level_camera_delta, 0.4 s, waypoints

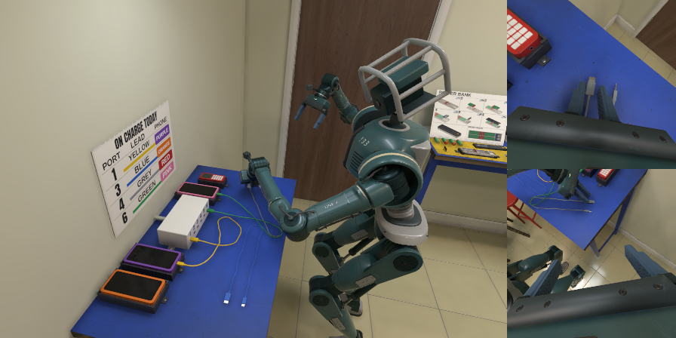R 261 524 1281, -46 82 -34, -60 0 80, 110. L 10 751 1103, -15 80 59, 97 -1 26, 22. Base. Camera 782, 2 52 85, 100 -4 0

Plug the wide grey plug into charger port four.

R500500500 L498516504500500500500 B500500500
